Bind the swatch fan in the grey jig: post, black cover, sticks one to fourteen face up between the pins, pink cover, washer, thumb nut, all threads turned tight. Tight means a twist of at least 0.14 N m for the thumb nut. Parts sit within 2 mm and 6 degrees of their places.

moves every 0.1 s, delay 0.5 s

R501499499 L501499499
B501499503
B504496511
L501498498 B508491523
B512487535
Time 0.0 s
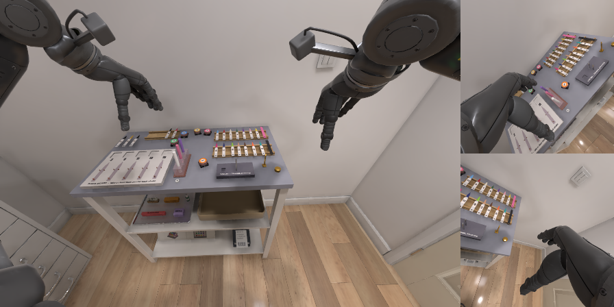C538 R550548327500600500532500595096t515488623i521606624m504606625r487607622l472604602e605524260 L442541343500600500468500405096t515512623i521394624m504394625r487393622l472396602e380539290 E518532

B517483546
B521480555
B524476564
B526474571
R500499499 B528473577
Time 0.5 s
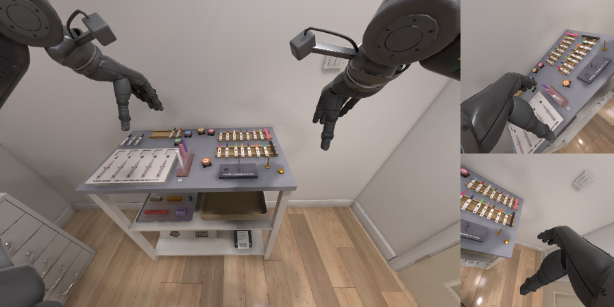C538 R551547327500600500532500595096t515488623i521606624m504606625r487607622l472604602e605524259 L443541343500600500468500405096t515512623i521394624m504394625r487393622l472396602e381539291 E518532

B530472580
B532470584
B532470585
L502499500 B531471583
B530471581
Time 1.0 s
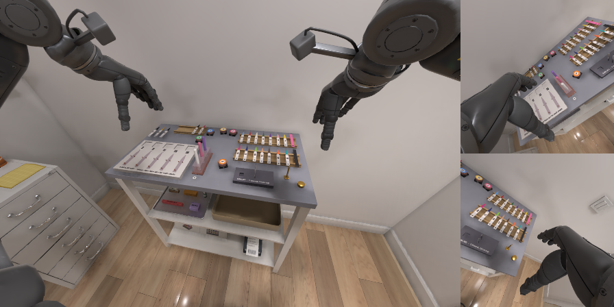C538 R551548327500600500532500595096t515488623i521606624m504606625r487607622l472604602e604524256 L442541343500600500468500405096t515512623i521394624m504394625r487393622l472396602e380539292 E518532

B529472577
B526475570
B523478562
B520481554
B516484543
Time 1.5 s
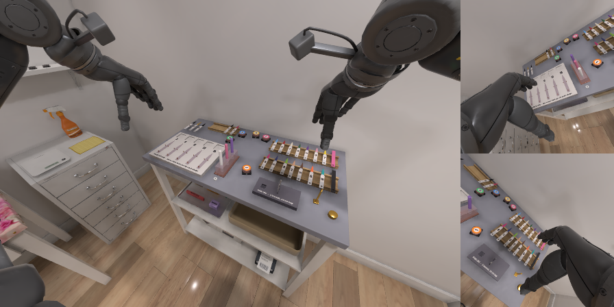C538 R550548327500600500532500595096t515488623i521606624m504606625r487607622l472604602e604524260 L442541343500600500468500405096t515512623i521394624m504394625r487393622l472396602e379539290 E518532

B512488533
B507492522
hold
hold
hold
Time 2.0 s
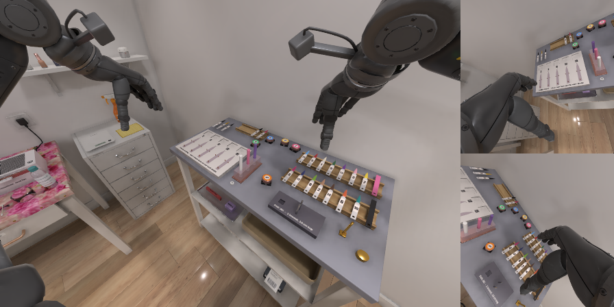C539 R550548327500600500532500595096t515488623i521606624m504606625r487607622l472604602e604524258 L442541343500600500468500405096t515512623i521394624m504394625r487393622l472396602e379539291 E518532

hold
hold
hold
hold
hold
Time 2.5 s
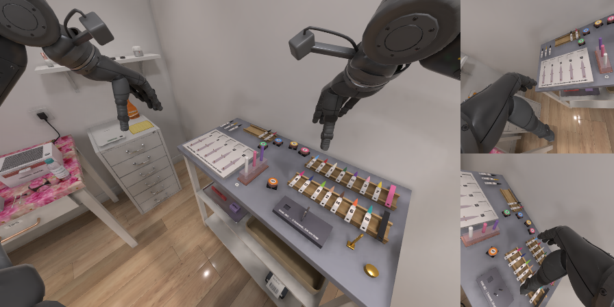C538 R550547327500600500532500595096t515488623i521606624m504606625r487607622l472604602e604524260 L442541343500600500468500405096t515512623i521394624m504394625r487393622l472396602e379539289 E518532

hold
E493502
E471507
E440514
E414520
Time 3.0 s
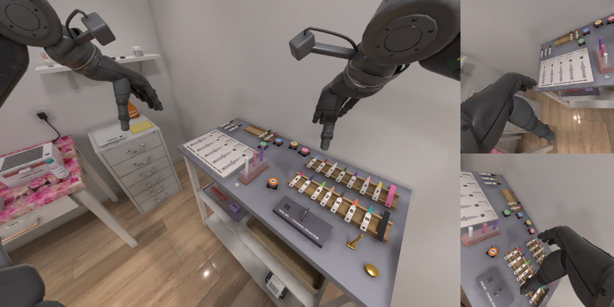C538 R550548327500600500532500595096t515488623i521606624m504606625r487607622l472604602e605524260 L442541343500600500468500405096t515512623i521394624m504394625r487393622l472396602e379539290 E518532

E407522
E423518
hold
hold
hold
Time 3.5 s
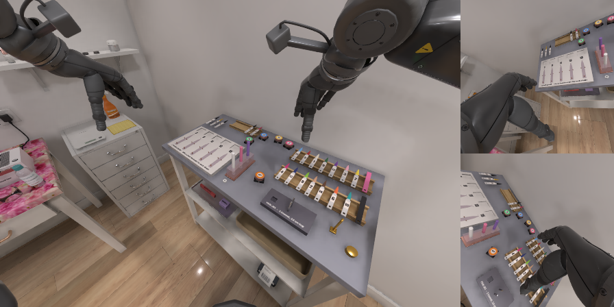C541 R537547333500600500519500598096t515488623i521606624m504606625r487607622l472604602e599523274 L428540335500600500481500402096t515512623i521394624m504394625r487393622l472396602e372539274 E510534

hold
hold
hold
hold
hold
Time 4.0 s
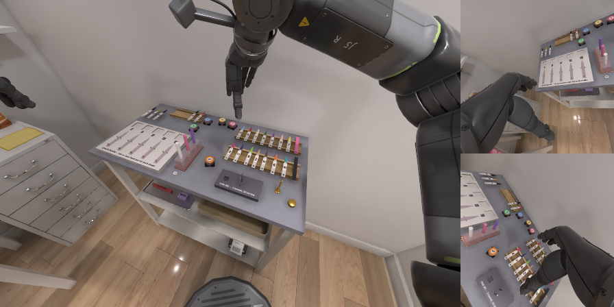C545 R503545341500600500488500599096t515488623i521606624m504606625r487607622l472604602e580522304 L398539309500600500512500401096t515512623i521394624m504394625r487393622l472396602e364537234 E492538

Li498500500m500512501r500507501l500501500
Li496500500m500543488r500533498l502518507
Li495500500m501558464r502561474l505549500
Lm502541455r502553453l507561474
Li498500500m502517467r504527453l505542452
Lm501504487r502506474l503514463
Lm500502493r500501492l500500482
Lr500500495l500498494
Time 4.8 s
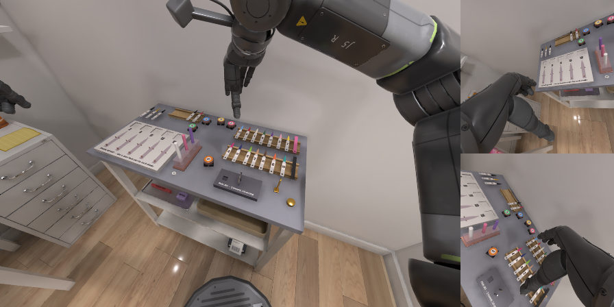C545 R502545341500600500488500599096t515488623i521606624m504606625r487607622l472604602e580522304 L398539309500600500512500401086t515512623i518395624m504427619r487418621l473408607e364537234 E492538

Lm500500497
Ri501500500r500494501l500499500 Lr500500498
Ri502500500m501500500r500467498l502482507 Lr500500499
Rm502500500r502439474l505451500
Rm502500500r502447453l507439474
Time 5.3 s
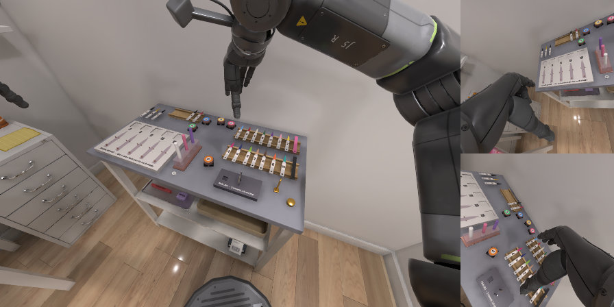C545 R502545341500600500488500599096t515488623i521606624m504606625r487607622l472604602e580522304 L398539309500600500512500401072t515512623i515394624m506456576r490460570l478462561e364537234 E492538

Ri501500500r504473453l505459452
Rl503486463
Rr500499492l500500483
Rr500500498
Rr500500498l500501497
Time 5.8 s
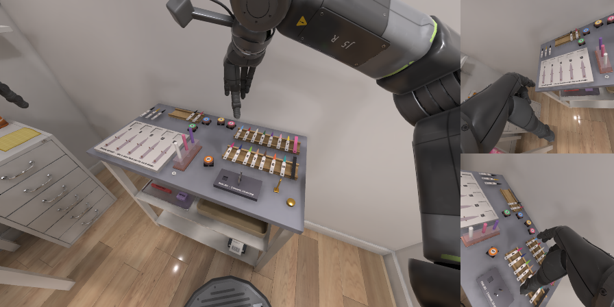C545 R502545341500600500488500599096t515488623i523605624m505606625r487553607l474565607e580522304 L398539309500600500512500401072t515512623i515394624m506456574r490460566l478461559e364537234 E492538

R500500498499500501500r500500498
R499501497498499502500r500500498
R497503494497497504500r500500498e504501499
R495503492496496506500l501500500e507499497
R492504489494495508500e508500497
R490505486492495510500e509501497
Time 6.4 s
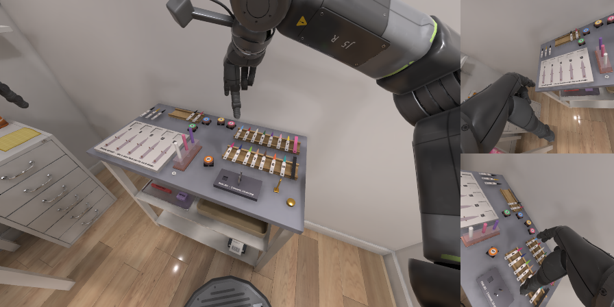C545 R502545341500600500488500599096t515488623i524605624m506606625r490540569l478539561e580522304 L398539309500600500512500401072t515512623i515394624m506456574r490460566l478461559e364537234 E492538

R489505483490495513500e511501496
R487504479488494515500e513501495
R486502476486494517500e513502495
R484499473485495519500e515504495
R484494471483496522500e517505494
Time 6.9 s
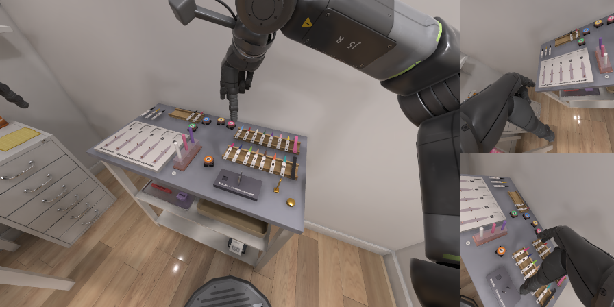C545 R500547338493600494483505598096t515488623i524605624m506606625r490540566l479539560e582522303 L398539309500600500512500401072t515512623i515394624m506456574r490460566l478461559e364537233 E492538

R483490469481496525500e519504492
R485484469478498527500e519504491
R486477471476500529500e522504489
R488469475474503530500e520506490
R492462480473505532500e522506488
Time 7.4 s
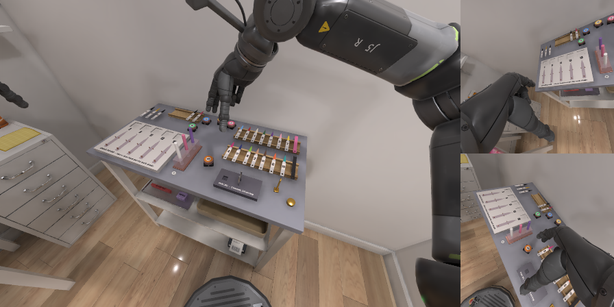C545 R492549328471592474472518594096t515488623i524605624m506606625r490540566l479539560e588523301 L398539309500600500512500401072t515512623i515394624m506456574r490460566l478461559e364537234 E492538

R497456487471508534500e523508487
R503451497468512535500e524507485
R510450508466515536500e523509485
R518450521465518536500e523509484
R527456533464522535500e524512483
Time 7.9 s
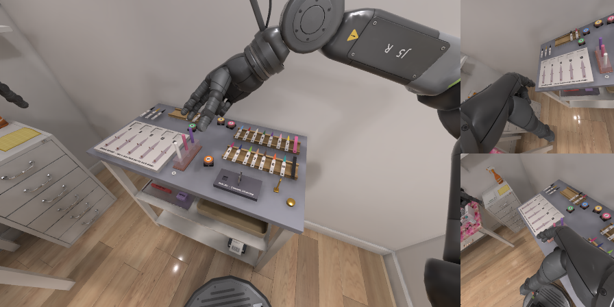C545 R482539313438557447458533584096t515488623i524605624m506606625r490540566l479539560e597524297 L398539309500600500512500401072t515512623i515394624m506456574r490460566l478461559e364537233 E492538

R538463546461525534500e523512482
R548475555459528533500
R559488563458531532500e521511480
R567503566457532531500
R574516568455532529500
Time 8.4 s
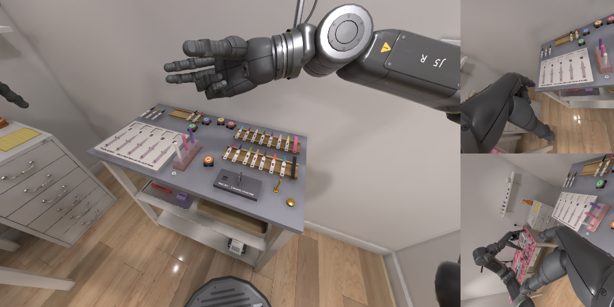C545 R483515314414486451450547573096t515488623i524605624m506606625r490540566l479539560e607528290 L398539309500600500512500401072t515512623i515394624m506456574r490460566l478461559e364537234 E492538

R581525567453532530500e514509484
R583532560453530531500
R583539551454529532500
R580544541456528533500
R576548529457527533500
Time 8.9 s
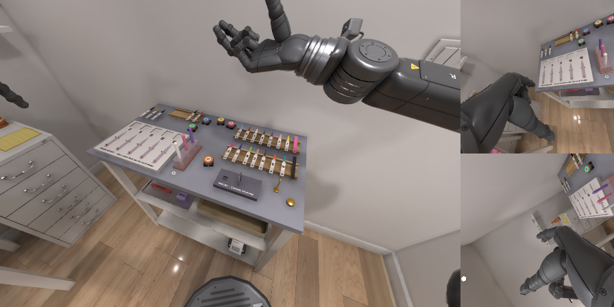C545 R506503342431430519451564559096t515488623i524605624m506606625r490540566l479539560e617533281 L398539309500600500512500401072t515512623i515394624m506456574r490460566l478461559e364537234 E492538

R569553516458526533500
R561555503458525532500
R552555492460524531500
R542552483461522530500
R533548475463520528500
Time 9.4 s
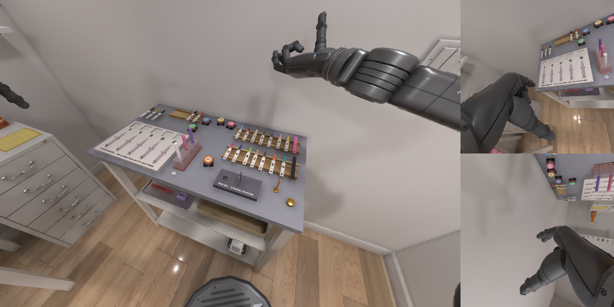C545 R547520372493453588438571533096t515488623i524605624m506606625r490540566l479539560e623537274 L398539309500600500512500401072t515512623i515394624m506456574r490460566l478461559e364537234 E492538

R525542470464518527500
R518534467466516525500
R512527465468514523500
R508520465471512522500
R504514467473510520500
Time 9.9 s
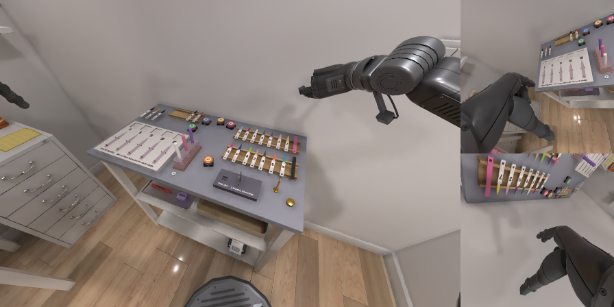C545 R577548373538524589416549522096t515488623i524605624m506606625r490540566l479539560e626541269 L398539309500600500512500401072t515512623i515394624m506456574r490460566l478461559e364537234 E492538

R502508470476509519500
R501503473478508518500
R500499476481507516500
R499496480484506515500
R499494483486505513500
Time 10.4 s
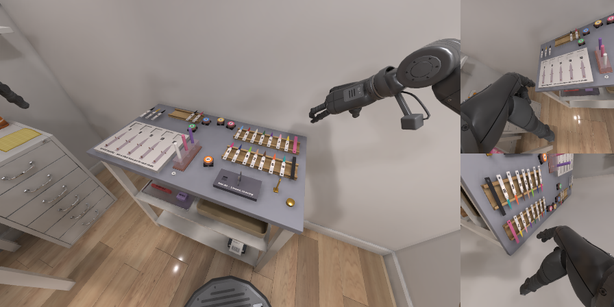C545 R585567356534579551406524525096t515488623i524605624m506606625r490540566l479539560e628544265 L398539309500600500512500401072t515512623i515394624m506456574r490460566l478461559e364537234 E492538

R500493486488504511500
R500493489491503509500
R500494492493502507500
R500496494495501505500
R499497497497501503500
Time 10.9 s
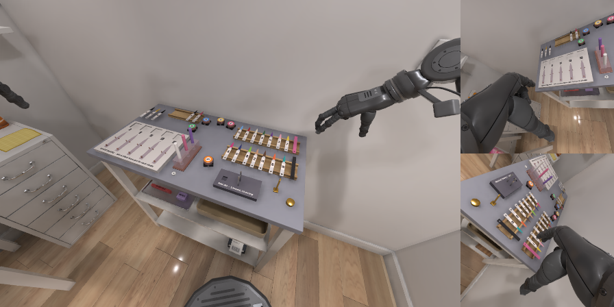C545 R584570343512598517405506532096t515488623i524605624m506606625r490540566l479539560e630545263 L398539309500600500512500401072t515512623i515394624m506456574r490460566l478461559e364537234 E492538

hold
hold
hold
hold
hold
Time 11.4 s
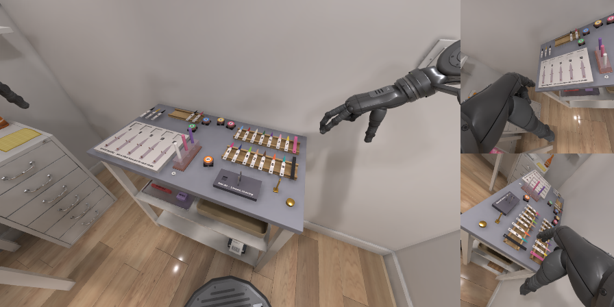C545 R584567337498600502407497536096t515488623i524605624m506606625r490540566l479539560e630546262 L398539309500600500512500401072t515512623i515394624m506456574r490460566l478461559e364537234 E492538

R500498499
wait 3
R500502499t500503501i500494501m500497500 L509503500500503500500t500497501i500503501
R500505499t500509501i500488501m500491500 L520508501500507500500t500491502i500508502
R500510499t500512501i500486500m500488500 L538515503501513500500t500489501i500511501
R500513499t500512500i500489500m500488500 L552520504501518500500t500488500i500513499
